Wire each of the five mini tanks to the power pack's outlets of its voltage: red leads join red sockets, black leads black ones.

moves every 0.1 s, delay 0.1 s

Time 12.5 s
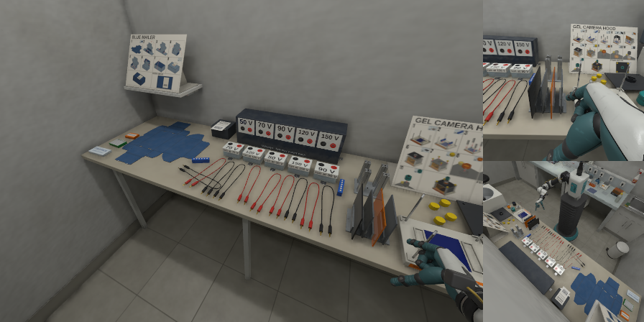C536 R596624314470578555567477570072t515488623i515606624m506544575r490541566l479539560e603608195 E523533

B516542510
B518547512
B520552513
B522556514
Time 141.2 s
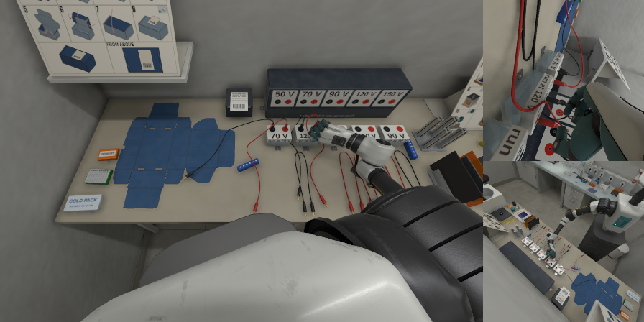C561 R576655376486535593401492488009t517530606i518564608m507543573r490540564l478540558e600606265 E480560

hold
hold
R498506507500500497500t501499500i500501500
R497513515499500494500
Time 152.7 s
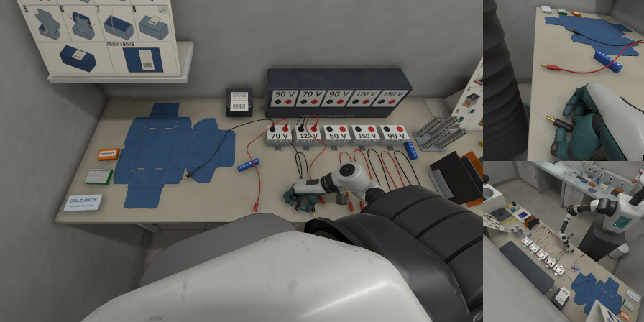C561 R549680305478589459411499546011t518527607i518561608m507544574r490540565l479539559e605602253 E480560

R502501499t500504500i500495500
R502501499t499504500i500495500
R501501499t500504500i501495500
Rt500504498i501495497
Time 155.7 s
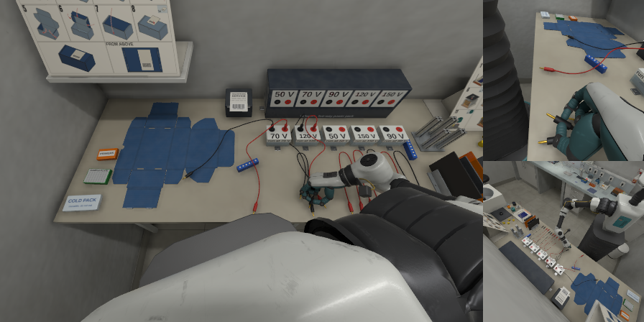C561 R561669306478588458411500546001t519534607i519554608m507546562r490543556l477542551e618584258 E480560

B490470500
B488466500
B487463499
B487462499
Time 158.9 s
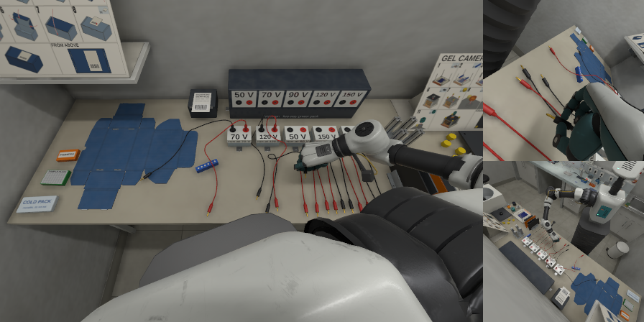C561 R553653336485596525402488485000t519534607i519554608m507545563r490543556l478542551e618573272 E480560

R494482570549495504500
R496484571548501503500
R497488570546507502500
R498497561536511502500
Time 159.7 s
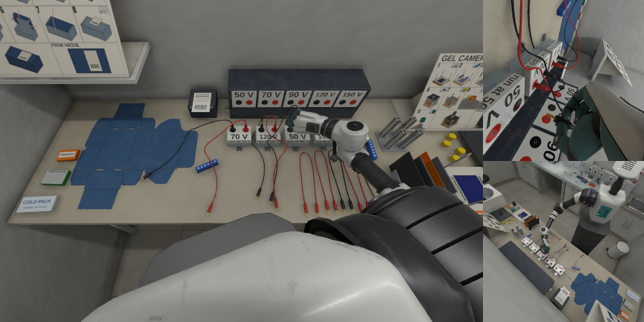C561 R551645381488538592401500487000t519535607i519555609m507545563r490543556l478542551e598608267 E480560

R499499499500501500500t501523483i506475478m500501499r500501499l500501499
Rt501520486i505478482m500501498r500501498
Rt500516490i504481486m500501498l500501499
Rt500513492i504484488m500500499
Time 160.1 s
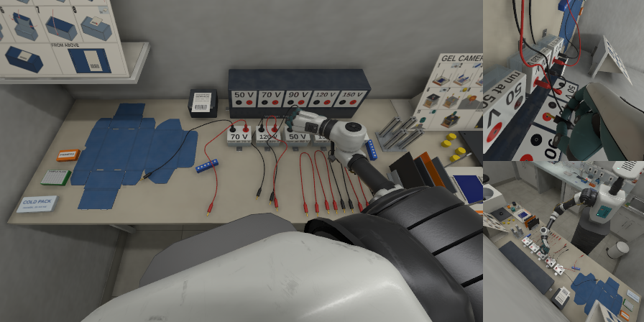C561 R551645382489537592401500488000t519535607i519554609m507546561r490544554l478543550e596609267 E480560

R498506501501500498500m500500501r500500501
R496519503504500495500
R494529505505500494500m500499501l501499501
R494530504504500495500
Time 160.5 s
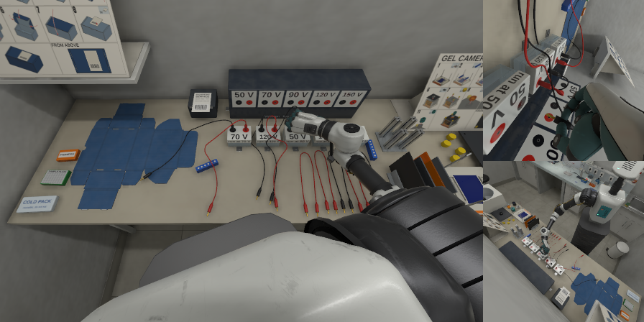C561 R551648382490536593401502488001t519534607i519554608m507546561r490544555l477543550e594611267 E480560

R496523502
R499514500
R500508500
R500505500
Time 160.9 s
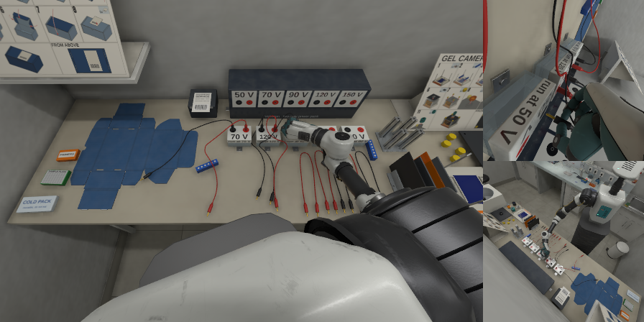C561 R550658383491533594401507488000t519534607i519554608m507545562r490544555l478542550e587617268 E480560

R499504500
hold
Rt500517490i504482486m500500501
Rt500514492i504484489
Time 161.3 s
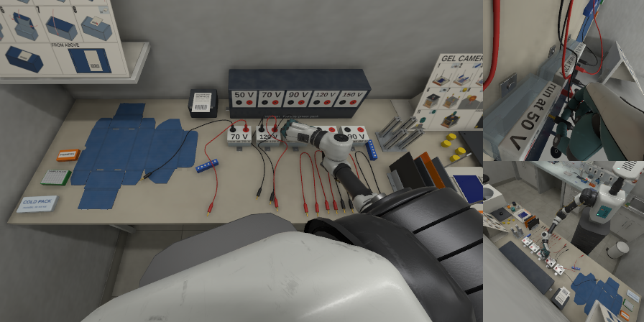C561 R550660383491533594401507488000t519534607i519554608m507545562r490544555l478542550e586618268 E480560

hold
Rt500517490i504482486
R500503500500500502500t501520487i505479483
R500507499500500504500t502523484i506477480
R500510499500500505500t502525482i506475477
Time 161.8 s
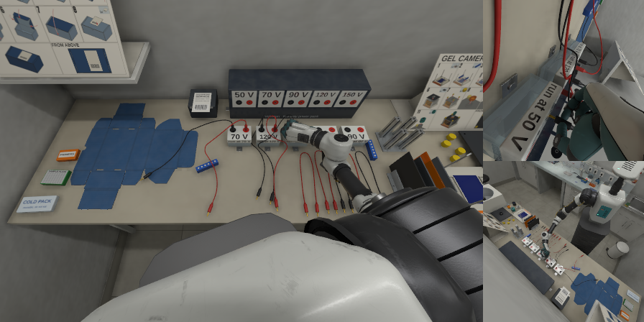C561 R550661383490533594401504488000t518534607i519554608m507545563r490544555l478542550e585618268 E480560

R500510499499500505500t503528479i507473474
R500511499498500509500t504529478i508472473
R500510499498500510500
R499509499500500501500i508472472
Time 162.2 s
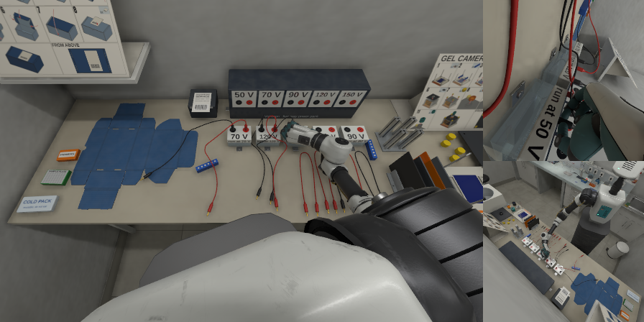C561 R551663384487532594401494488000t516536606i519555609m507545563r490544555l478542550e582620270 E480560

R498509499501500491500
R498509500499500495500
R498508501498500506500t507528478i508471474
R498508500498501506500
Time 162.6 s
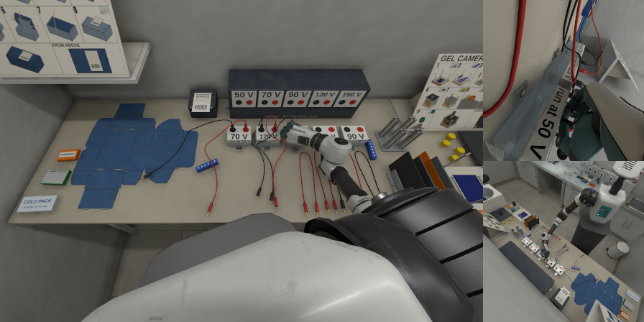C561 R550663384488532594401499487000t515536606i519555609m507545563r490544555l478542550e582619270 E480560

R498507500499501499500
hold
hold
R498507500500500499500
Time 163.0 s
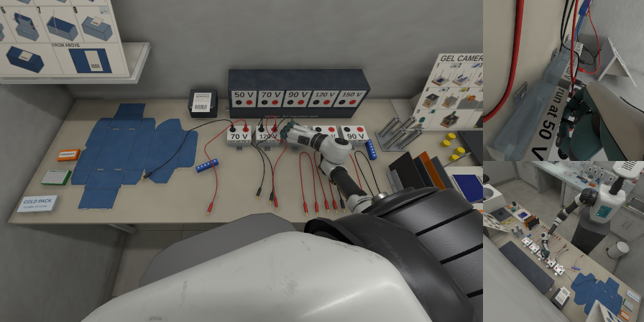C561 R550663384488533594401498488000t515536606i519555609m507545563r490544555l478542550e582620271 E480560

hold
hold
hold
R498502500500501495500t504516490i504483488
R497498501500501491500t501500500i500499500
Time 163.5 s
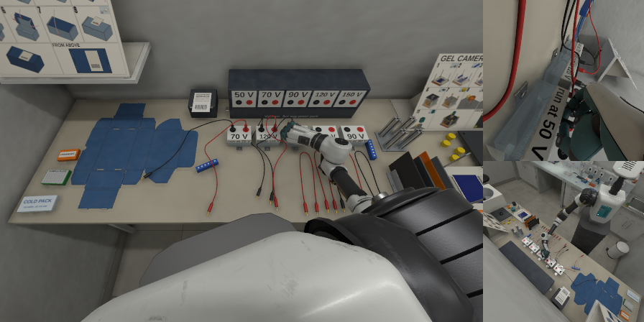C561 R550663384488532594401499488000t515536606i519555609m507545563r490544555l478542550e582619270 E480560

Rt500498500i500502500
R498497500501500496500t499496500i499504500
R499495493t499492501i499509499m500499503r500499502l500499501
R500490485t501492502i499509499m500499507r500497504l501498505
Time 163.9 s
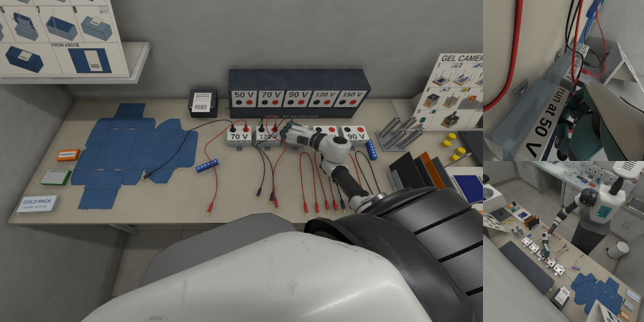C561 R550663383491533594401506488002t516534606i518557609m507545563r490544555l478542550e583619268 E480560

R502481479t502497500i500504499m500498507r500498507l500499504
R502473480t502502500m499500506r500499504l501498504
R500478487t501503499m499500505l501499504
R499489494i500499500r500500502l501499504
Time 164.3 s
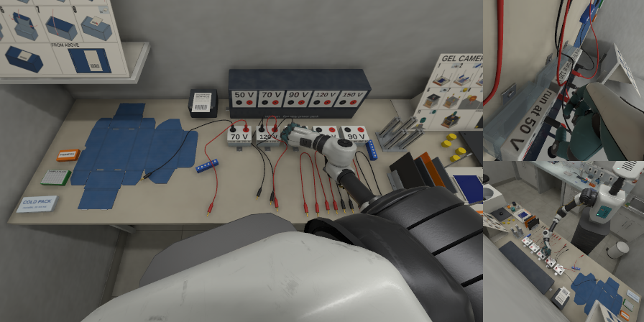C561 R551657377491533594401507488011t517528607i518564608m506543571r490541562l478540555e591615262 E480560

Rm500500502
Rr500500502
Rr500500502l500500501
hold
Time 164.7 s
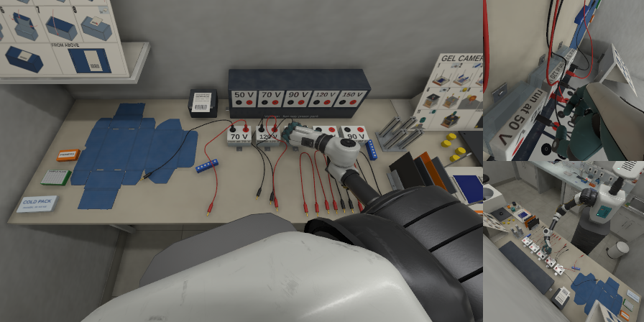C561 R551655375491532594401507488009t517530606i518564608m506543574r490541564l479539559e593613261 E480560

R498497498499499500500t499494500i499506500
R496490488496493499500t498484504i497518505r500499501
R492483474490485498500t497480511i498518510
R489484456478480498500t497485510i498513509
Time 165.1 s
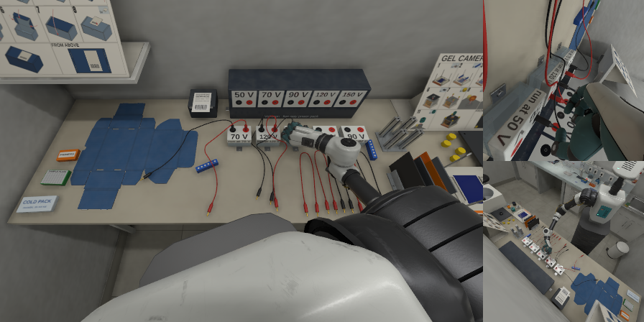C561 R551654374489534593401507486019t517523607i517571609m506543574r490541565l479539559e595612261 E480560

R489493444465479499500i500507505
R493503437455484498500t500497502i500503502
R499510437451490496500t501499501
R506514438449498493500t501499501
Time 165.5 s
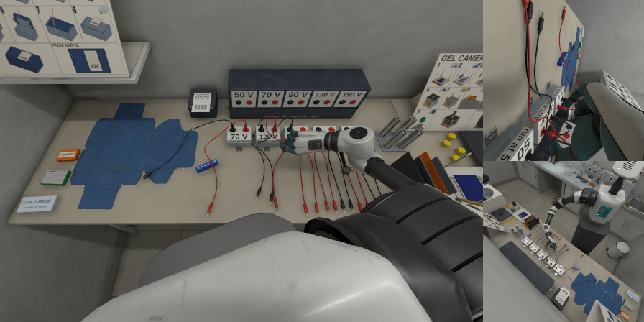C561 R546652355469565569408498461041t514508617i515586619m506543574r490540566l479539559e608596264 E480560

R512516441449503490500
R518516445450508487500
R521516449452512485500
R524517453454516483500
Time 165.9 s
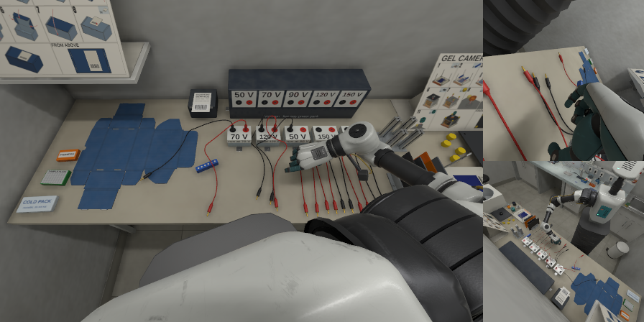C561 R552660328481598509405484471042t515507618i515586619m506543574r490540566l479539559e611591267 E480560

R523518458458519482500
R519520468465519485500
R513520478473518490500
R506514489484512495500
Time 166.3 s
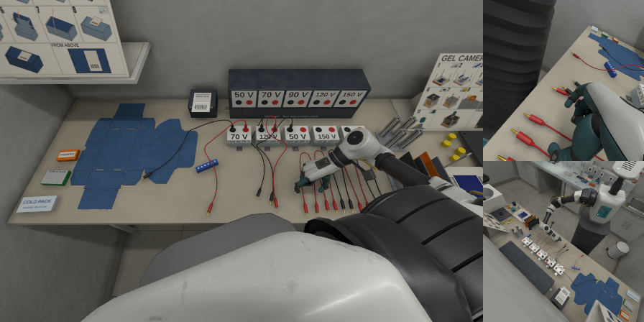C561 R561667311497592462400497500043t515507618i515586619m506543574r490540566l479539559e608596266 E480560

hold
hold
hold
hold
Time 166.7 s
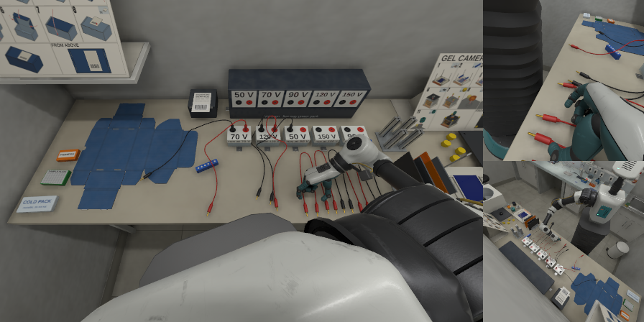C561 R562670309496588453400500508043t515507618i515586619m506543574r490540566l479539559e607598265 E480560

hold
R500499501
hold
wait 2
R488501493500500505500
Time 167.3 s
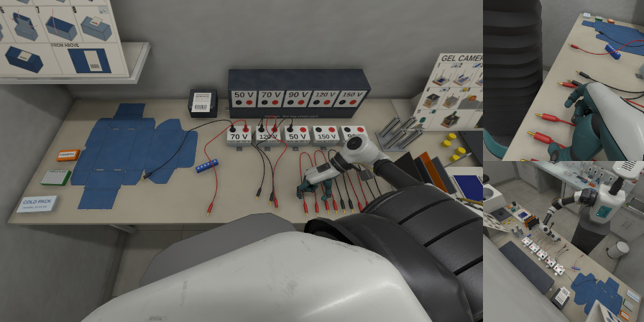C561 R562670309496588453400500508043t515507618i515586619m506543574r490540566l479539559e607598265 E480560

R478504486500500510500
R473509483500500511500
R478512487501499508500
R487512492
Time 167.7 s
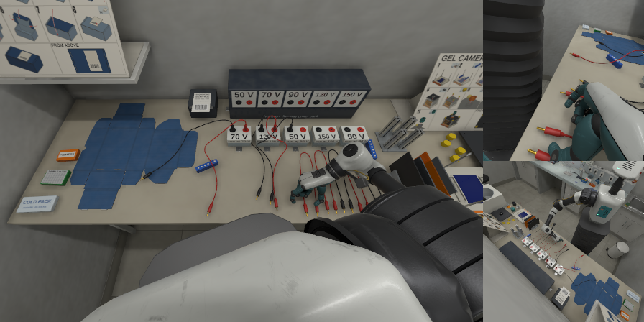C561 R555672305487588453401489508043t515507618i515586619m506543574r490540566l479539559e604602262 E480560

R493509497500500502500
R493504501
R487501502
R478499503
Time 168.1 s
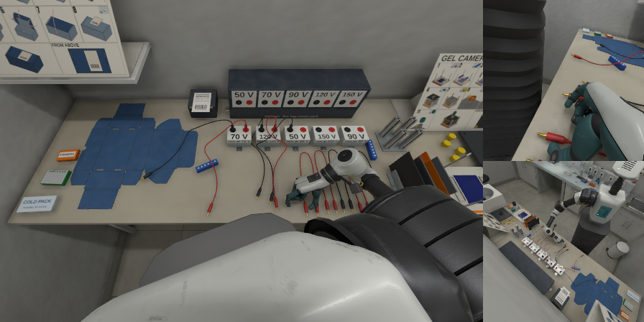C561 R551676304484587454401486507043t516507618i515586619m506543574r490540566l479539559e600607260 E480560

R473499504
R474499505
R481498504
R498491502
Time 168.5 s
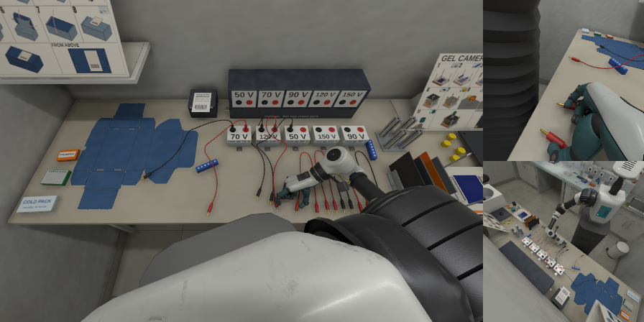C561 R542676305485587454401486507043t515507618i515586619m506543574r490540566l479539559e595612261 E480560

R518485500
R539486497500500497500
R549494495500500494500
R543505495499500490500
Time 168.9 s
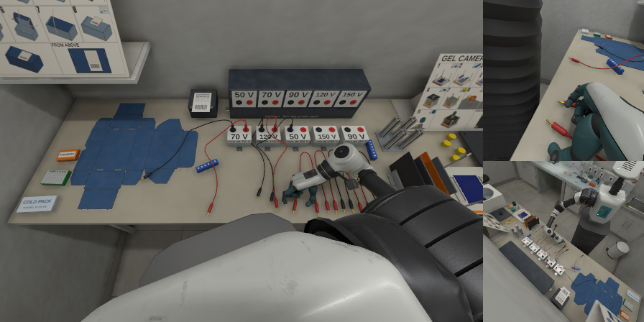C561 R554672305487588454401490507043t515507618i515586619m506543574r490540566l479539559e604603261 E480560

R531513497499500489500
R515513499499500492500
R504509500
R495504500
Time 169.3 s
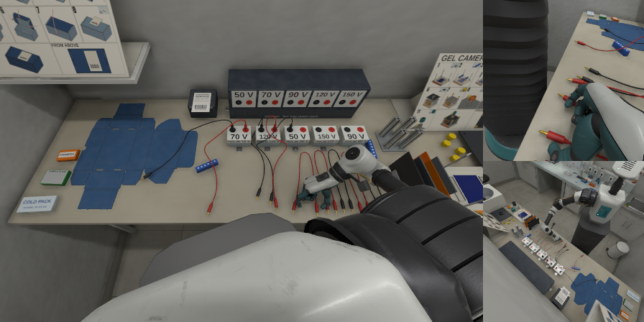C561 R562676304496588453400500507043t515507618i515586619m506543574r490540566l479539559e605601262 E480560

R490502501
R485500501
R482499501
R482499501
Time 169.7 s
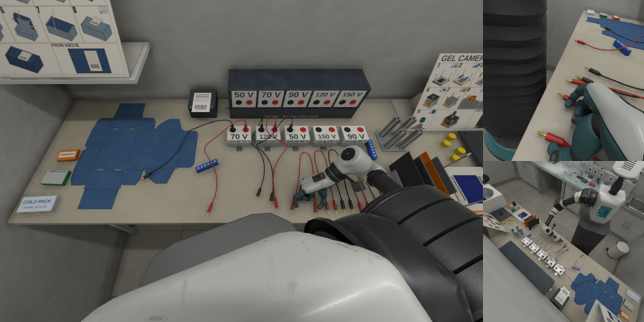C561 R558677304496588453400500507043t516507618i515586619m506543574r490540566l479539559e603603261 E480560

R485499502t499501500
R491499501
hold
Rt499501500
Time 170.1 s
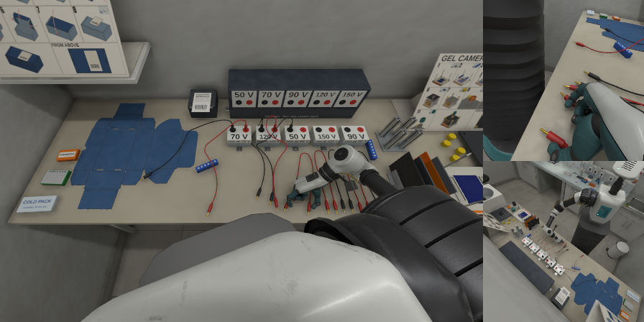C561 R555677304496588453400500507042t515507618i515586619m506543574r490540566l479539559e601605261 E480560

hold
Rt499500500
hold
R499499500500501500500t499502497i500496494
R501499501500505499500t500505493i500495493
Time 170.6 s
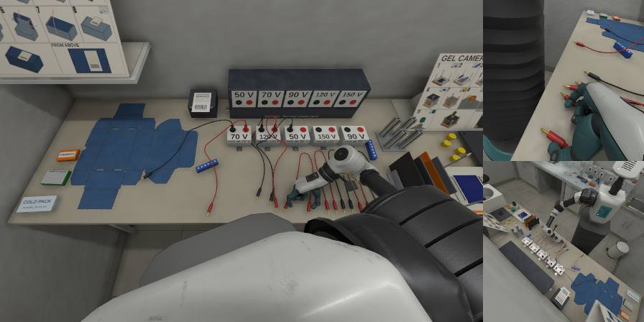C561 R555677304496588453400500507042t515508618i515586619m506543574r490540566l479539559e601605261 E480560

R502499502500511500500t500505492i500496492
R505501501500515500500t501504493i501496494
R506503500500515500500t501504495i501496496
R505504498500510500500t501504497i501495498
